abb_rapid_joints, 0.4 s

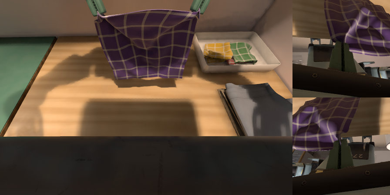R joints 138 29 -74 83 132 -107 72, 459 -105 1117, -37 32 -87, -11 -95 -30, 2. L joints 139 28 -77 82 133 -107 72, 460 94 1113, -38 -29 -88, 11 -96 27, 2. Torso joints 341. Base. Head 0 62. Camera 200 -2 1222, 47 0 -88, 0 -100 0
T_ROB_R: MoveAbsJ [137.6,29.1,-74.1,82.9,132.3,-107.4,72.4], vmax, fine, tool0;
T_ROB_R: g_MoveTo 2.4;
T_ROB_L: MoveAbsJ [138.8,27.6,-76.8,81.7,133.1,-107.2,72.2], vmax, fine, tool0;
T_ROB_L: g_MoveTo 2.4;
Set_torso [341.2];
Set_base [0.0,0.0,0.0];
Set_head [-0.1,61.9];

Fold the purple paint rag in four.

T_ROB_R: MoveAbsJ [137.6,29.2,-74.2,82.9,132.1,-107.6,72.2], vmax, fine, tool0;
T_ROB_R: g_MoveTo 0.0;
T_ROB_L: MoveAbsJ [138.8,27.5,-76.8,81.7,132.9,-107.3,72.1], vmax, fine, tool0;
T_ROB_L: g_MoveTo 0.4;
Set_base [-0.3,0.1,-0.1];
